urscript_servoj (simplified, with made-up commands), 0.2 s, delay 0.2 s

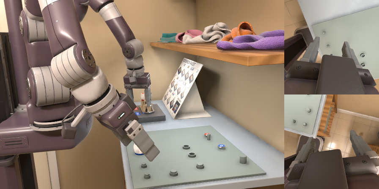R joints 68 -5 36 116 49 47 -132, 276 -393 187, 50 23 -83, 43 -90 1, 94. L joints -22 2 25 122 -23 32 108, 335 128 153, 9 19 -98, 91 -42 0, 62. Torso joints 719. Base. Camera 230 -970 423, 10 97 -21, 99 -12 -6
right: servoj([1.1871, -0.0886, 0.6225, 2.0229, 0.8567, 0.8211, -2.3056])
right: rq_move(0)
left: servoj([-0.3846, 0.0343, 0.4378, 2.1377, -0.4098, 0.5626, 1.8775])
left: rq_move(87)
set_torso([0.719])
set_base([0.000, 0.000, 0.0000])

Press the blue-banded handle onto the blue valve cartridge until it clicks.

right: servoj([1.1878, -0.0876, 0.6224, 2.0221, 0.8564, 0.8227, -2.3060])
left: servoj([-0.6846, 0.1691, 0.4958, 2.0174, -0.4433, 0.5303, 2.0206])
